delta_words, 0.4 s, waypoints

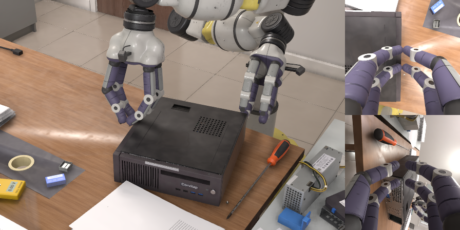R 256 832 1297, -30 37 -88, -12 -93 -35, 14, tips 29 -20 235, 29 20 234, -29 20 234, -29 -20 235. L -96 801 1222, -9 96 -26, -95 0 32, 0, tips 29 12 235, 29 -11 235, -29 -13 235, -29 11 235. Camera 930, 1 55 84, 100 -2 0

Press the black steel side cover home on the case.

R left 1 near 2 tipaway 0 close 1t500500500i500500500m500501500r500502501 L left 3 down 3 away 1 tipaway 0 open 1t500490495i500517492m500518493r500483493
